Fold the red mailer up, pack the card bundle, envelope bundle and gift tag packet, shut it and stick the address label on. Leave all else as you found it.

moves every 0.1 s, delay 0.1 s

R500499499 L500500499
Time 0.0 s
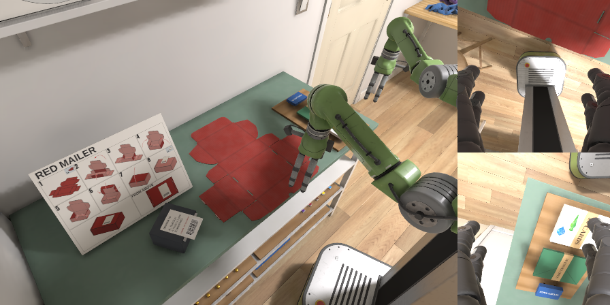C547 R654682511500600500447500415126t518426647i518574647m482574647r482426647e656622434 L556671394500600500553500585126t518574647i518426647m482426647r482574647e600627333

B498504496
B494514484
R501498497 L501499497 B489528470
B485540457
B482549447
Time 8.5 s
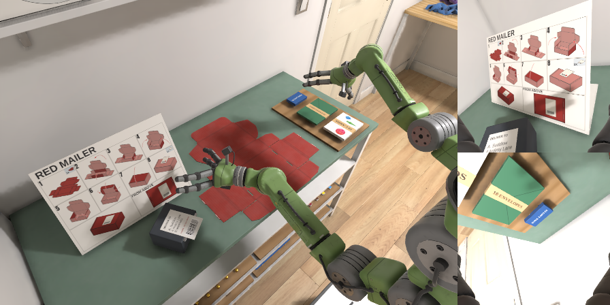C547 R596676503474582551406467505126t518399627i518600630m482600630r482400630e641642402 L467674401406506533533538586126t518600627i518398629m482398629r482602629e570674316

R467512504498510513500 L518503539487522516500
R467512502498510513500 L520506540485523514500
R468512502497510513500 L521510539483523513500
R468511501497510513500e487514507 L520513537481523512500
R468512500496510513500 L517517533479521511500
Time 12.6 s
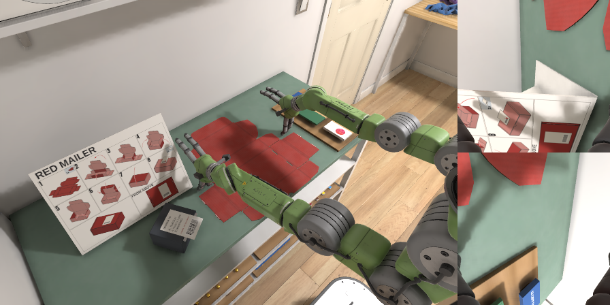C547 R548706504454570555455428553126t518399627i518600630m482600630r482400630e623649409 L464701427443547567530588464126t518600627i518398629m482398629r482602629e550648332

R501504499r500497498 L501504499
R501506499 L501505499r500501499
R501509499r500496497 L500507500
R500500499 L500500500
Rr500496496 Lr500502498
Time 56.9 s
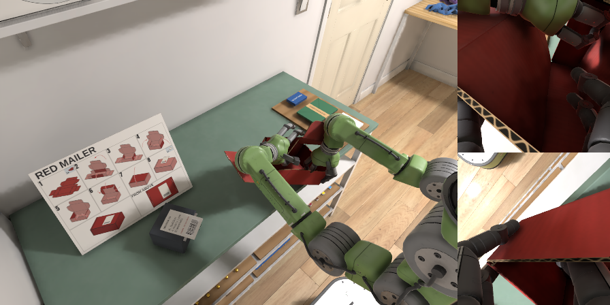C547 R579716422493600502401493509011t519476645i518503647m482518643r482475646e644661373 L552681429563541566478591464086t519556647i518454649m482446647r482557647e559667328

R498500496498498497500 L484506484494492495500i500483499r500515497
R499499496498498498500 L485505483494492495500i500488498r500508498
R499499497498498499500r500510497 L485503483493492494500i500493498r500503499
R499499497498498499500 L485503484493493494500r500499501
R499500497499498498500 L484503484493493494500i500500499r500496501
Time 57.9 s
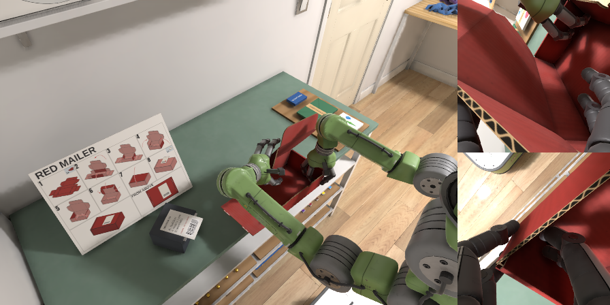C547 R577717420500600497400500505005t519476644i518497645m482518643r482484644e640659375 L534684412554546570509580441117t519566647i518433646m482435647r482568646e558666319

R500500498499499499500 L487501486494495495500
L490501490496496496500
L496501495
Rt500509498i500492496m500494499r500506499 L500499499499499500500
L501499500
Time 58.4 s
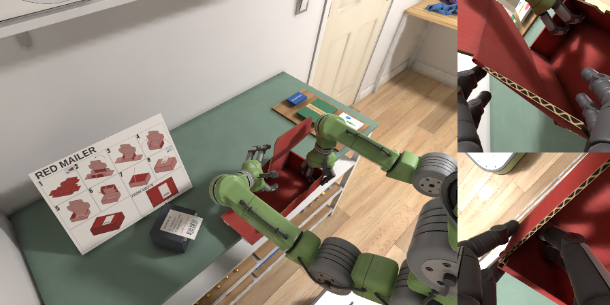C547 R577717419501600497400501504005t519476644i518497645m482518643r482484644e639658376 L528685407552548571518574436115t519566647i518435647m482435647r482566646e557665317

Rt500505499i500496499m500499500r500501501
Rr500499501
Ri500494498m500499500 Lr500499500
R502499498 L501499498
R502498498 L501499497
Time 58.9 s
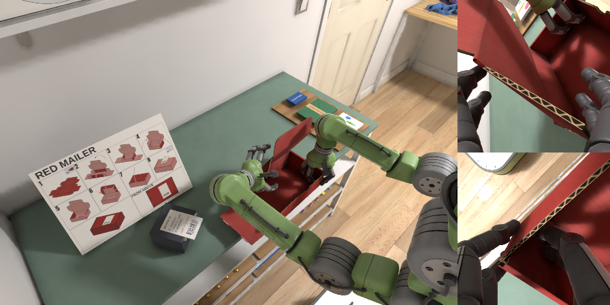C547 R577717419501600496400501504004t519477645i518498646m482518644r482484645e639658376 L528685407551549571518574435115t519566647i518435647m482435647r482566647e557665317

hold
hold
hold
Ri500496497m500498499r500501500e499495501 L496498498497495495500t500497500i500504500m500503500r500496500e499493499
L490497495493490490500t500495500i500505500m500504500r500495500
L488497494492487488500i500505500m500504500r500495500
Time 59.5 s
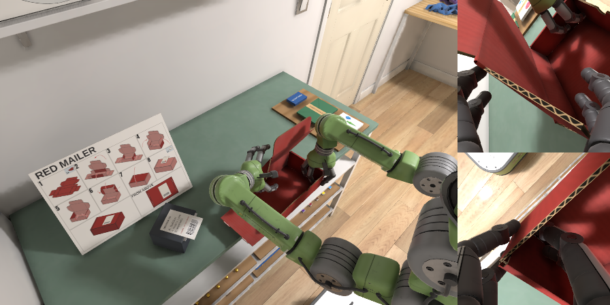C547 R577716419501600496400501504004t519477645i518497646m482518644r482484645e639657375 L528685407551549571523572435114t519565647i518436647m482435647r482564647e557664317

L488497494492487488500t500497500i500504500m500504500r500496500
L488496494492488489500t500498500m500504500
L488497495492488489500t500498500
L488497495492487488500t499500500i500504500m500503500r500496500
L488497494492487488500t500496501i500510501m500509501r500490501
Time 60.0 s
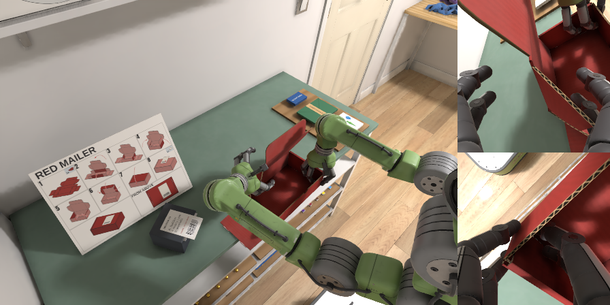C547 R577716419501600496400501504005t519478645i518498646m482518644r482485645e639657375 L520683404544550575552553433102t519559647i518441646m482442647r482559646e556662316

L488496494492487489500t500500499i500502500m500501500r500498500
L488496495491487489500t500499500i500497500m500498500r500503500
L487496495492488489500t500501499
L486496496492488489500
L483495499493488489500
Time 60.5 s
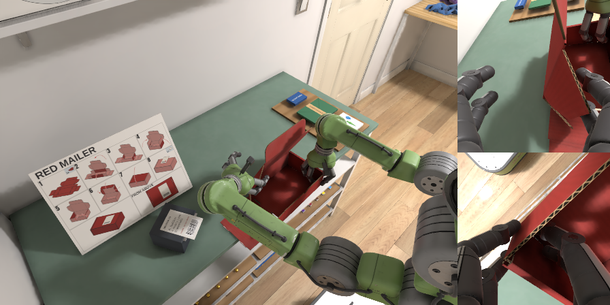C547 R577716419501600496400501504005t519478645i518499646m482518644r482485645e639657375 L513682401537553576577529443099t518558647i518444647m482443647r482557647e555659315

L480494504494490491500
L479494509496495495500
L479495512498498499500
L480497514499499500500
L483500514499498499500
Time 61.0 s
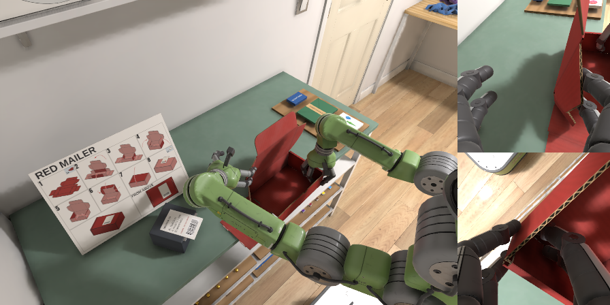C547 R577716419501600496400501504005t519478644i518499646m482518644r482485645e639657375 L501680405534555576587512452100t518559646i518443647m482443647r482559647e546654319

L484504513499497497500t500499501
L486506512499496497500
Rt499504499i500493497m500496499 L487506511499496497500
Ri500494497m500497499r500499500 L491506508499497498500t500498500r500498500
L502501499500500501500
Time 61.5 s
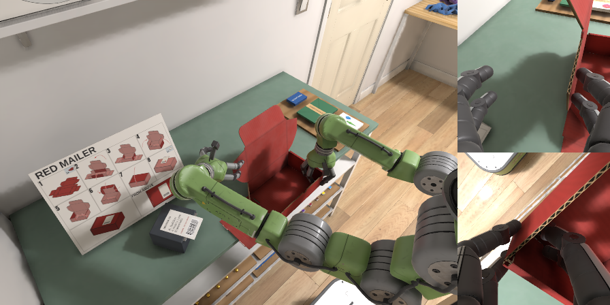C547 R577716419501600496400501504005t519478644i518499646m482518644r482485645e639657375 L492682412534555576589506456101t518559647i518443647m482443647r482559646e538650325

Rt500505499i500493497m500496499r500501500 L515495490501502504500
Rt500504499i500494497m500498499r500501500 L522492484502503505500
R502499499t500503499i500494498m500499500r500505498 L524491482502504505500t500501500
L522492483502504505500
L517493487502503504500r500500501
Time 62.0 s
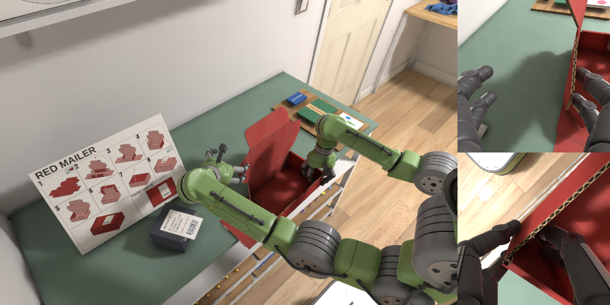C547 R577716419501600496400501504005t519478645i518499646m482517643r482485645e639657375 L499680407533556576588512453099t518557647i518443647m482443647r482558646e544653321

Rt500505499i500494497m500496499r500505499 L510496492r500501500
hold
Ri500493496r500505498 L501500500500501500500
hold
Re499494501 L501500499501500499500e499494500
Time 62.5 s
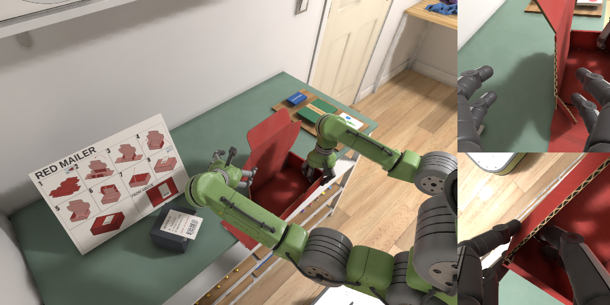C547 R577716419501600496400501504004t519478645i518498646m482518644r482486645e639657375 L503679404533556576586516451100t518558647i518443647m482443647r482558647e549654318

L498508498502499496500e496496500
L494517498503499493500e491501501
Rt499505498m500495498 L491520501504499492500
Rt499506498r500505498 L488516505504500495500
Rm500494498 L487510510504501500500
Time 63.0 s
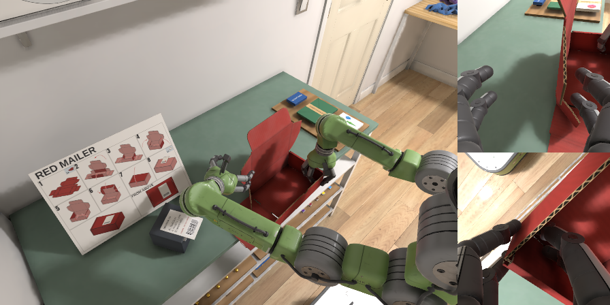C547 R577716419501600496400501504004t519478645i518498646m482518644r482486645e639656375 L501685404537549579587510452100t518558647i518443647m482443647r482558646e545654318

L488503514504503505500
Ri500492496 L489499516503504507500
Rt500507498i500491496m500494498r500506498 L489499516502503507500r500499501
L489500516503503507500r500498501
Ri500490495 L492500512502502506500
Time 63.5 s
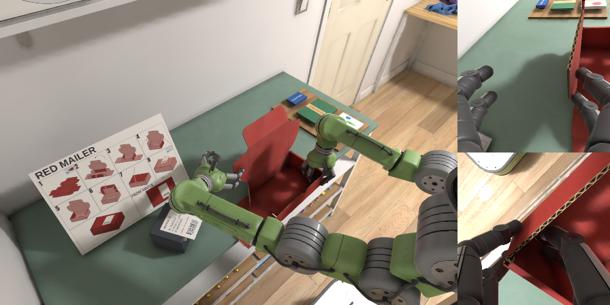C547 R577716419501600496400501504004t519479645i518499646m482517643r482486645e639656375 L493687411539546579583518448100t518558647i518443647m482443647r482560646e536652324

L499498498500500502500r500497501
L507496483498497498500r500498500
L514496471497496495500t500499500r500500499
L518497466495496494500
L518501472494497496500r500501500
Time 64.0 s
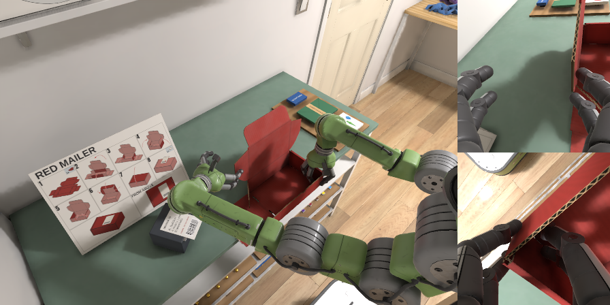C547 R577716419501600496400501504004t519479645i518499647m482516643r482486645e639656375 L494687408538547579584519449100t518558647i518443647m482443647r482557647e538653322

L516505482494499499500
L510505492496500500500
hold
L501499500
hold
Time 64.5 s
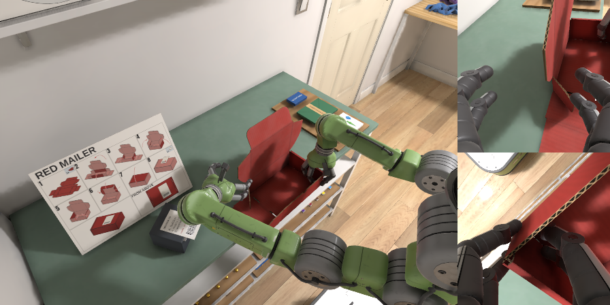C547 R577716419501600496400501504004t519479645i518499647m482516643r482486645e639656375 L500689399537553577586512451100t518558647i518443647m482443647r482558647e546655317

hold
hold
L502499499
L502499499
hold
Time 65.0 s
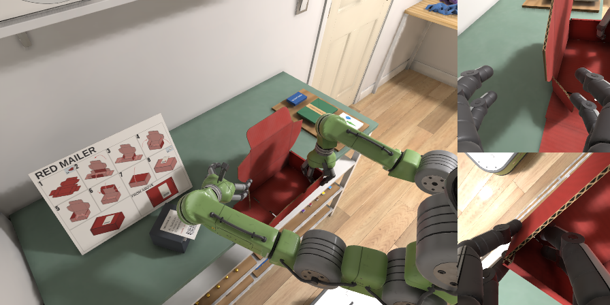C547 R577716419501600496400501504004t519479645i518499647m482516643r482486645e639656375 L500688399537553577586512450100t518558647i518443647m482443647r482558647e546655317

hold
R502499499t500503499i500495498m500497499r500503499
R502499498500501501500t500501500i500499500m500499500r500501500
R502499498t500499500i500501500m500501500r500499500
R502499498501501501500t500498500i500502500m500502500r500498500
R502499498501501501500t500498500i500502500m500502500r500498500
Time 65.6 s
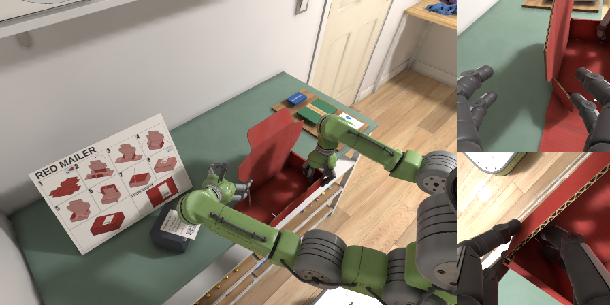C547 R578716418500600496400500505006t520478645i518500647m482517644r482485645e640656375 L500688399537553577586512450100t518558647i518443647m482443647r482558647e546655317

R502499498t500497500i500503500m500503500r500497500
R502500498500501501500t499490501i500514500m500511502r500489501
R502500499500501502500t499489501i500522499m500515502r500487501
Rt499492501i500523499m500511502r500489501
R501499499t500498501i500519500m500504501
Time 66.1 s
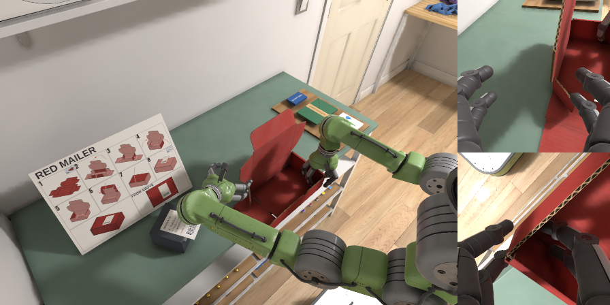C547 R578716417498600497400498506033t519467646i518516647m482530646r482474646e642656373 L500688399537553577586512450100t518558647i518443647m482443647r482558647e546655317

Rt500502500r500497500
Rt500503500r500498500
R501498500 L501499499500501501500
R502487499 L499502494499507507500
R503475498t500501500 L497505488497513513500
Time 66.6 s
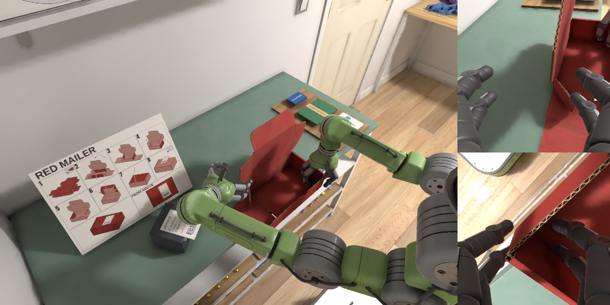C547 R578715417498600497400498506046t519468646i518530647m482531646r482469646e642656373 L500689398538553576585514449100t518558647i518443647m482443647r482558647e546655317

R502465498e499488500 L496505485497515516500
R500461498500500499500 L496506485497516516500
R488465499501500497500 L496506485496517516500
R473474500502500494500 L497506485496517517500
R459486501503500491500 L496506486497517517500
